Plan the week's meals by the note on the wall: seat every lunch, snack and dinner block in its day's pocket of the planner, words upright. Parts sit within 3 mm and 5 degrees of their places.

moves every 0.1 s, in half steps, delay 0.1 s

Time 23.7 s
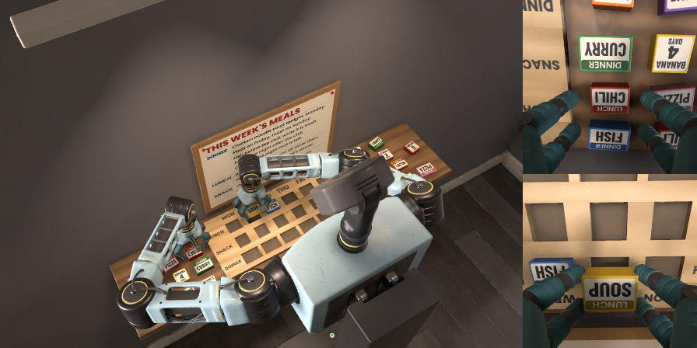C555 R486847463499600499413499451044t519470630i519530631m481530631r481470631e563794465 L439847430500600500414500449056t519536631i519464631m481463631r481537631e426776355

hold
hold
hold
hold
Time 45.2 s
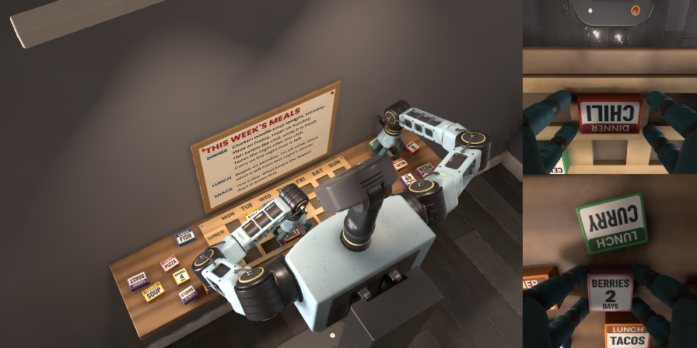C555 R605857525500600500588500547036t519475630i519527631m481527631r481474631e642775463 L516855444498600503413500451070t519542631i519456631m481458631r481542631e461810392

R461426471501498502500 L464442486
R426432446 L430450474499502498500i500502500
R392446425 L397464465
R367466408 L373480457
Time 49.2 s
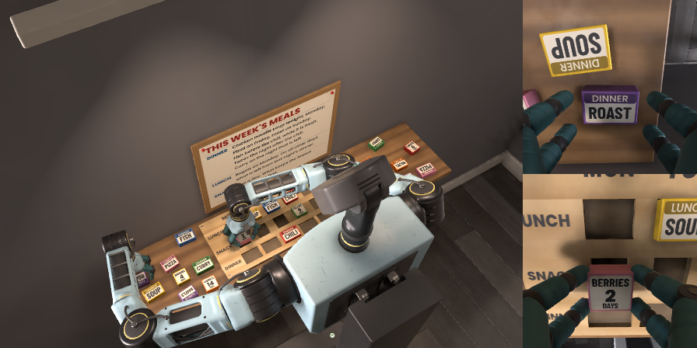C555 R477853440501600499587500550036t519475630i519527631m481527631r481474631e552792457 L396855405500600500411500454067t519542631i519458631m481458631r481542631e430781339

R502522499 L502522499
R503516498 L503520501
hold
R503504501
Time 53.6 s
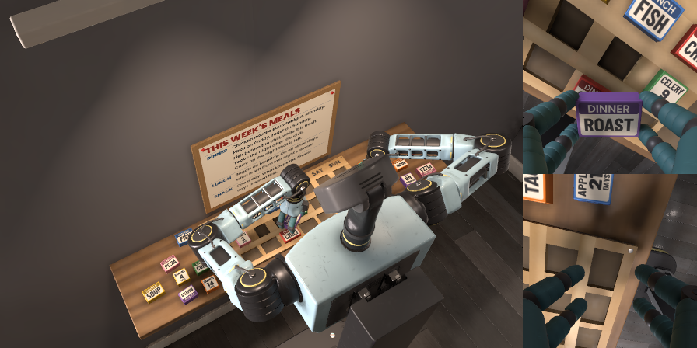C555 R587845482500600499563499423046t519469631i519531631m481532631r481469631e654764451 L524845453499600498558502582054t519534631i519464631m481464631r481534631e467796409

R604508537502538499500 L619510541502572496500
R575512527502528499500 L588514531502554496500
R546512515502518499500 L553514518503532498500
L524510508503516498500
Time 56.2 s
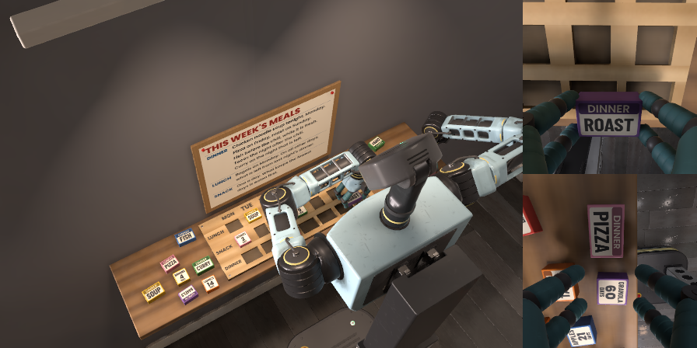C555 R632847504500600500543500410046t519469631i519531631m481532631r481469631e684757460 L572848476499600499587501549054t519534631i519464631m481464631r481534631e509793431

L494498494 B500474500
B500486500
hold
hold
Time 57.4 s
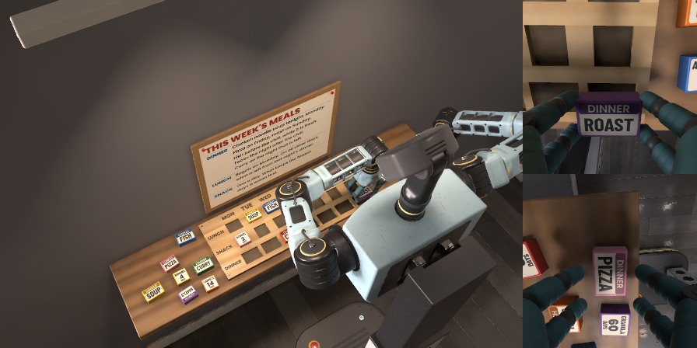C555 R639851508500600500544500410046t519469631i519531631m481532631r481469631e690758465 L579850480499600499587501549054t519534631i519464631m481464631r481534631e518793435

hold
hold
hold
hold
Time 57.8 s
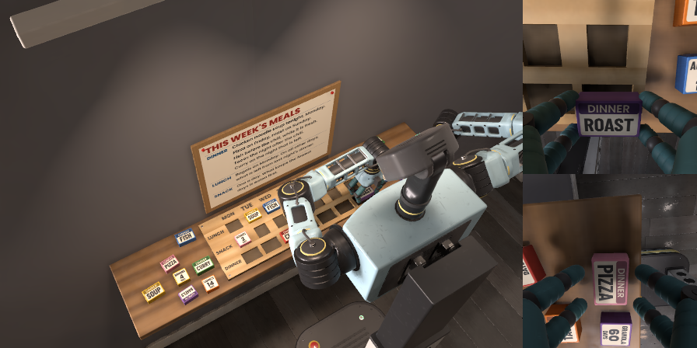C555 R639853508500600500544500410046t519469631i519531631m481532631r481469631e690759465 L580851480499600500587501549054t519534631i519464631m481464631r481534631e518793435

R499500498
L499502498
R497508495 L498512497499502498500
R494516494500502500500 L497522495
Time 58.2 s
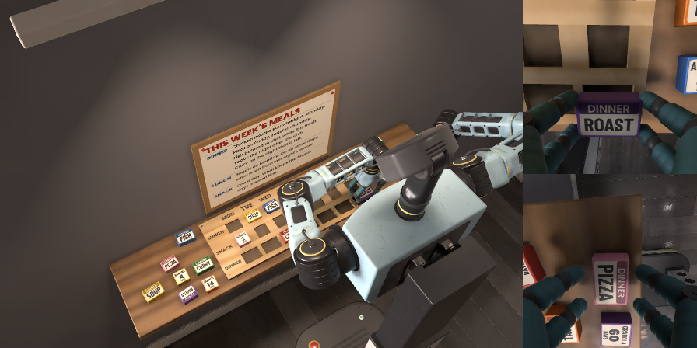C555 R639853508500600500544500410046t519469631i519531631m481532631r481469631e689759465 L580851480499600499587501549054t519534631i519464631m481464631r481534631e518793435

R493522493 L495526496
R495524496 L496526498
R498522497 L498522497
R501520497 L499516496502500499500
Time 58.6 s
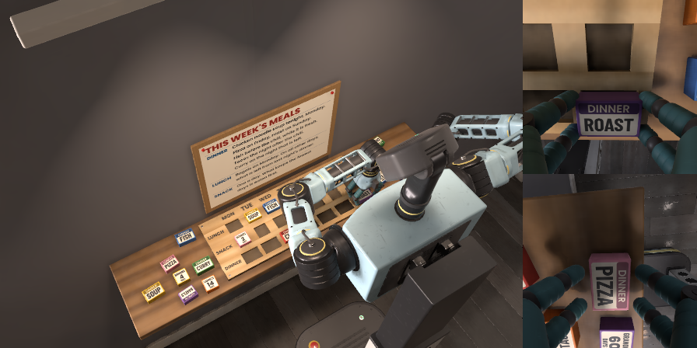C555 R638857508500600500543500410046t519469631i519531631m481532631r481469631e689761467 L579856480500600499587501549054t519534631i519464631m481464631r481534631e519795434

L499510496
R501506497
hold
hold
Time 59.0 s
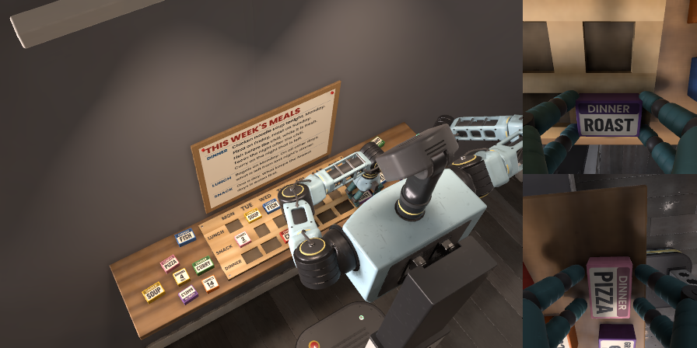C555 R639859508500600500543500410046t519469631i519531631m481532631r481469631e688762467 L579857480500600500587500549054t519534631i519464631m481464631r481534631e518795434

hold
L499498498
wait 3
Rt500503500i500496500m500496500r500503500 Lt500487498i500523495m500523495r500479495
Rt500504500i500495500m500495500r500505500 Lt500494500i500510499m500510499r500491499
Rt500504500i500495500m500495500 Lt500501500i500499500m500499500r500501500
Rt500504500i500495500m500495500r500505500 Lt500503500i500497500m500497500r500503500
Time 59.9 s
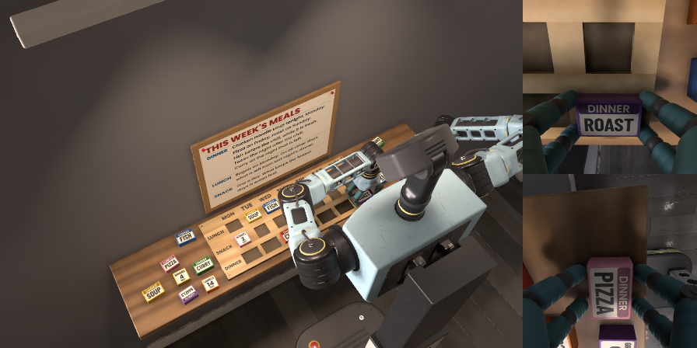C555 R639859508500600500543500410040t519472631i519528631m481528631r481472631e688762467 L579857480500600499587500549055t519535631i519463631m481464631r481535631e518795434

Rt500504500i500495500m500495500r500505500 Lt500504500i500496500m500496500r500504500
Rt500501500i500497499m500497499r500502500
Rt500507498i500487496m500487496r500512497 Li500499500m500499500
Rt500513496i500478493m500478493r500521493 L499500496t500501500
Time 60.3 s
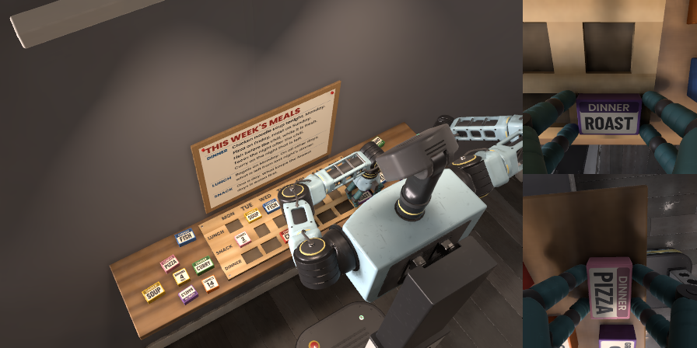C555 R639859508500600500543500410037t519473631i519526631m481527631r481473631e688762467 L579857480500600499587500549063t519539631i519460631m481460631r481539631e518795434

R498498497t500516495i500475491m500475491r500525491 L499498496t500501500
R498482497 L499484496
R498462497 L498466497
R490442492500490500500 L484448491500496500500
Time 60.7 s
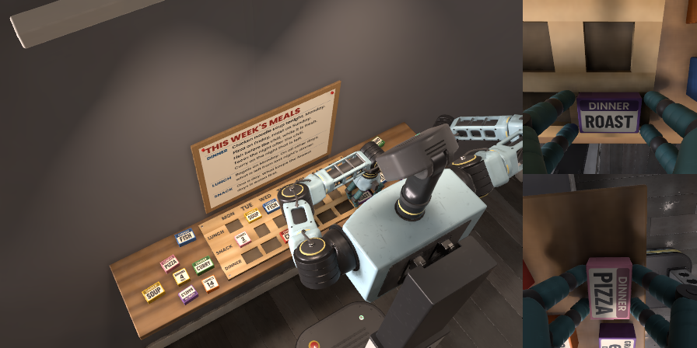C555 R639857508500600500543500410034t519475630i519525631m481525631r481475631e689761467 L579855480500600500587500549063t519540631i519460631m481460631r481539631e518795434

R476432485500476500500 L466440482500488500500
R451436473500452500500 L429446466500476500500
R426448461500428500500 L394458448500464500500
R407468451500408500500 L365474434498454501500
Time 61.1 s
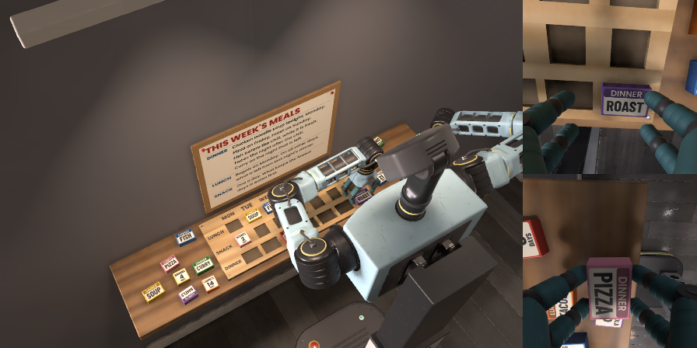C555 R632847505500600500562500422034t519475630i519525631m481525631r481475631e689759466 L570846476501600500581499558064t519540631i519460631m481460631r481539631e506793432

R397484446500398500500 L350486427498450501500e370516420
R396494444500394500500 L346496424496448501500
R396498444500394500500 L346500424496448501500
R396500444500394500500 L346500424497446502500
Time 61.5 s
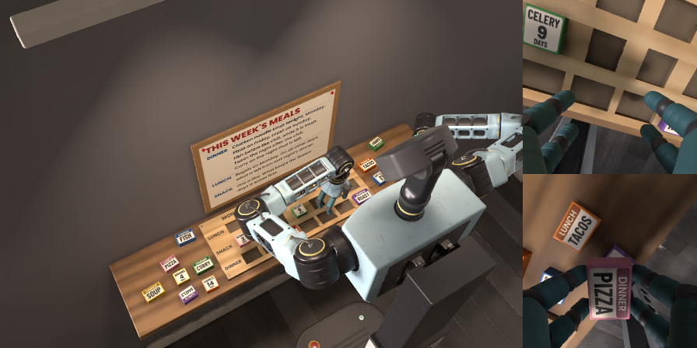C555 R615845496500600500595500470034t519475630i519525631m481525631r481475631e685768473 L545844464501600500561499579064t519540631i519460631m481460631r481539631e485795417

R395500443500394500500 L345500425497446502500
R393498444500394500500 L344502424498446501500
R393498444501394502500e414572555 L344502424498446501500
R395498443499394503500 L344500424498446501500
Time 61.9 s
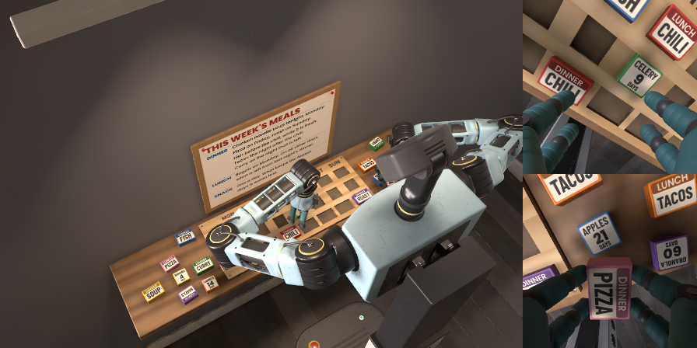C555 R597845487500600500595500531034t519475630i519525631m481525631r481475631e673781482 L520844453501600501535499594064t519540631i519460631m481460631r481539631e468792395

R396498444501394502500 L345500423497448502500
R396498444500394500500 L345500423497448502500
R396498444500394500500 L346500424498448501500
R396498444500394500500 L346500424498446501500
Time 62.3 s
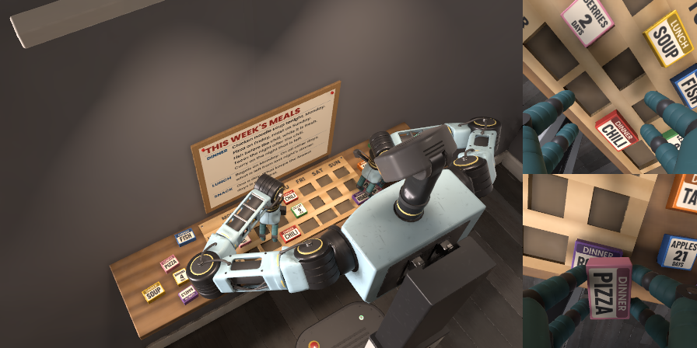C555 R580845478500600500560500580034t519475630i519525631m481525631r481475631e655791490 L494844440501600500505500600064t519540631i519460631m481460631r481539631e461784371

R396498444500394500500 L345498425499446503500
R396500444501392502500 L348500426499448503500
R397502446499394503500 L349502428499448503500
R402508447499398503500 L357510429498450501500
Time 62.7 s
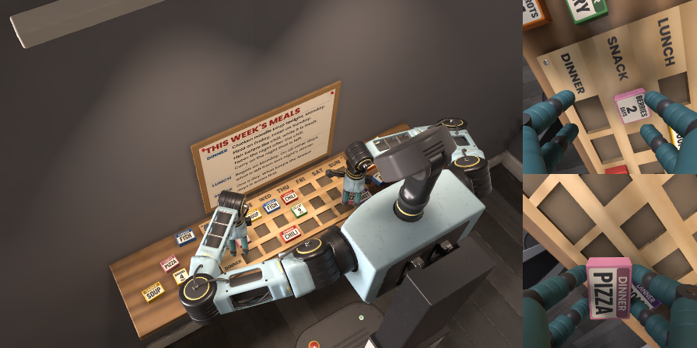C555 R562845469501600501502499600034t519475630i519525631m481525631r481475631e634795493 L468845428501600500475500597064t519540631i519460631m481460631r481539631e462773354

R410514452498406501500 L368522434498454501500
R429524461498424501500 L394536445499462503500
R451532473499446503500 L424546462499472503500
R473526484499468503500 L458538477
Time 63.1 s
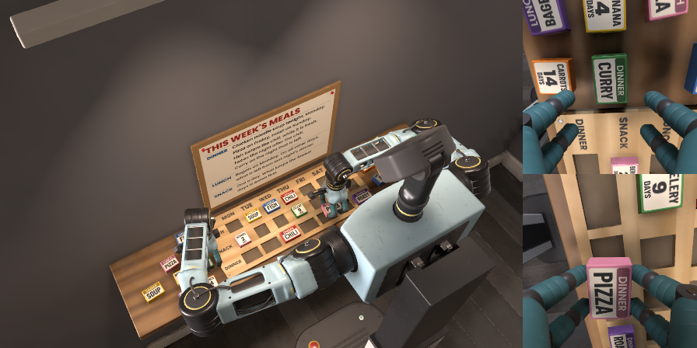C555 R548849462501600500456500590034t519475630i519525631m481525631r481475631e619795492 L448850419501600500453501588064t519540631i519460631m481460631r481539631e463770349

R491516494 L483520489
L498506497501498502500
hold
hold
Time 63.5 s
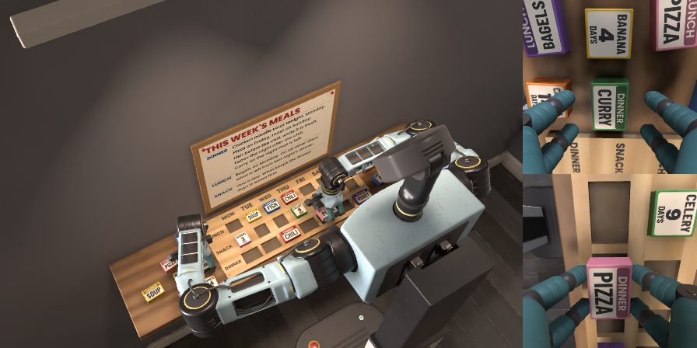C555 R547851462500600500450500587034t519475630i519525631m481525631r481475631e617795492 L446853418501600500450500587064t519540631i519460631m481460631r481539631e463770349

hold
hold
hold
R506500501 L506496501
hold
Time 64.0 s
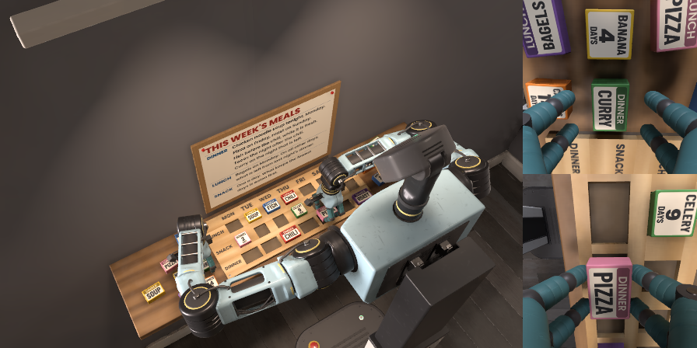C555 R547851462500600500450500587034t519475630i519525631m481525631r481475631e618795492 L446853418500600500450500587064t519540631i519460631m481460631r481539631e463770349

hold
hold
hold
R502498499502500499500 Lt500495500i500505500m500505500r500495500
hold
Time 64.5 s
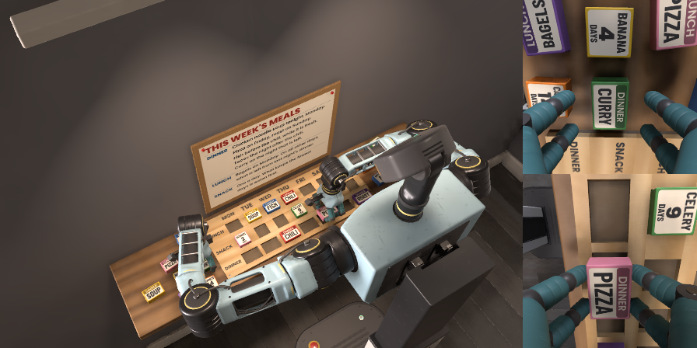C555 R547851462500600500451500587034t519475630i519525631m481525631r481475631e618795492 L446853418500600500450500587062t519539631i519461631m481461631r481539631e463770349

Lt500495500i500505500m500505500r500495500
Lt500495500i500505500m500505500r500495500
Lt500498500i500503500m500503500r500497500
Lt500493499i500511498m500511498r500489498
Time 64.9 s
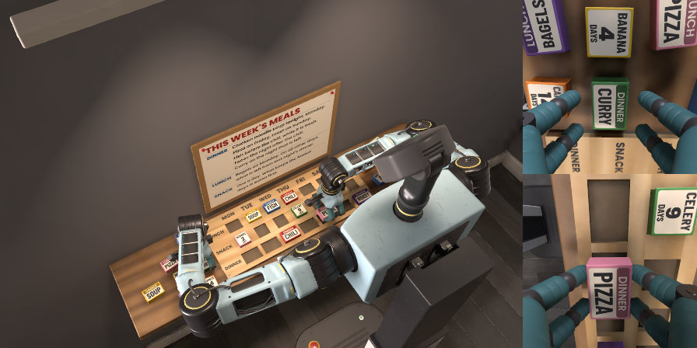C555 R547851462500600501450500587034t519475630i519525631m481525631r481475631e617795492 L446853418500600500450500587050t519533631i519466631m481467631r481533631e463770349

Lt500498500i500503500m500503500r500497500
Lt500500501i500501500m500500501r500501500
R503504501 L503502501t500502501i500497501m500497501
R504514502 L506508501t500501500m500498500
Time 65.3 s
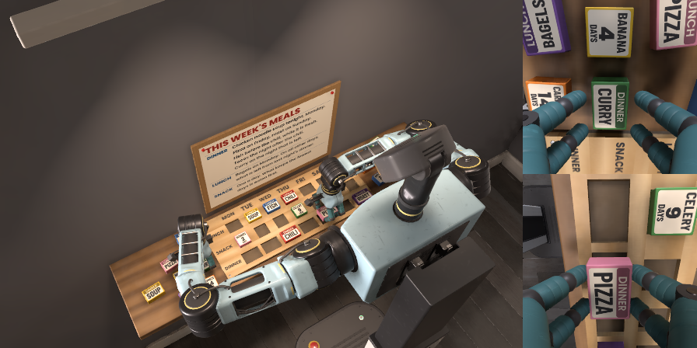C555 R547851462500600501450500587034t519475630i519525631m481525631r481475631e617795492 L446853418500600500450500587045t519531631i519470631m481469632r481530631e463770349

R504522502 L506516501
R506524501 L504522499
R504522499 L504524499501500502500
R504520499 L503522498
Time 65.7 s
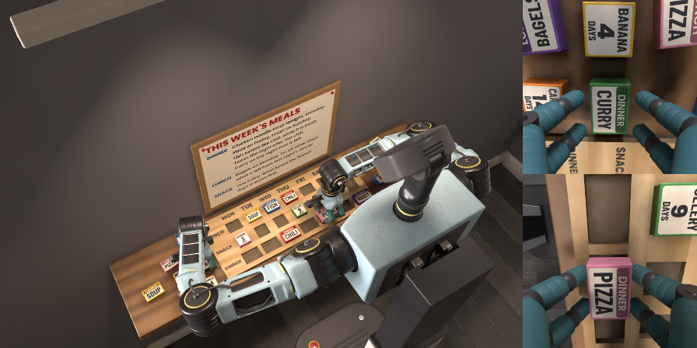C555 R547855462500600501450500587034t519475630i519525631m481525631r481475631e618797491 L446856418500600500450500587046t519531631i519469631m481469631r481532631e463772350

R502516499 L503518498
R502508499500500500500
hold
L503500501
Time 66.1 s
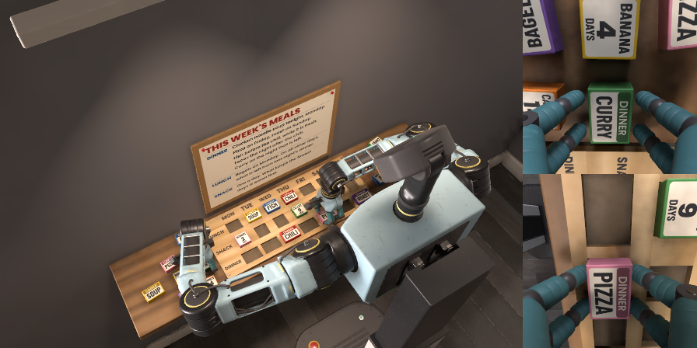C555 R547857462501600501450500587034t519475630i519525631m481525631r481475631e618797491 L446859418500600500450500587046t519531631i519469631m481469631r481532631e463772350

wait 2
Rt500509498i500485496m500486496r500515496 Lt500495500i500505500m500505500r500495500
Rt500502500i500497500m500498500r500503500
Rt500498500i500502500m500502500r500498500 Lt500495500i500505500m500505500
Rt500496500i500504500m500504500r500496500 Lt500495500i500506500m500505500r500495500
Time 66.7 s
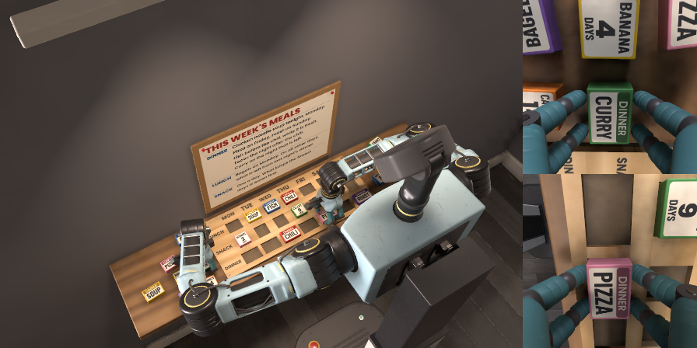C555 R547857462501600501451500587036t519474631i519526631m481526631r481474631e618797491 L446859418500600500450500587039t519527631i519472631m481472631r481528631e463772350

Rt500495500i500506500m500506500r500495500 Lt500500501i500501500m500505500r500495500
Rt500495500r500495500 Lt500498499i500503499m500503499r500498499
Rt500497500r500497500 Lt500492497i500513496m500512496r500489497
Lt500485495i500522493m500521493r500480494
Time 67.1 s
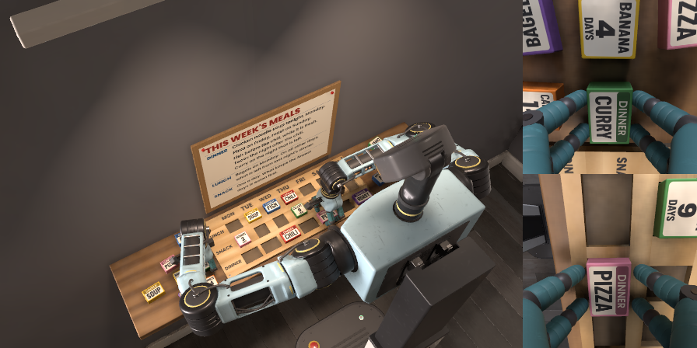C555 R547857462501600501451500587047t519468631i519531631m481531631r481469631e618797491 L446859418500600500450500587037t519526631i519473631m481473631r481527631e463772350

R503494498 L502492499t500483495i500526491m500525491r500475492
R504476499 L502474499
R508456504500502500500 L508452502
R519444514500508500500 L526434509r500477492
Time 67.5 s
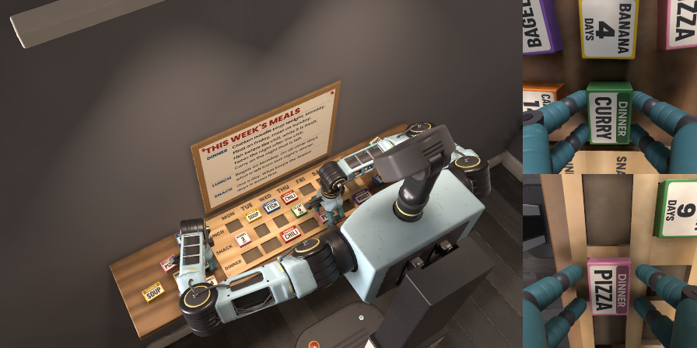C555 R547855462501600501451500587048t519468631i519532631m481532631r481468631e618796492 L446857418500600500450500587034t519525630i519474631m481475631r481525631e463771349

R536444529500516500500 L552430521
R563454552500530500500 L589438540
R585468571500540500500 L621456552
R601484584500548500500 L640476563
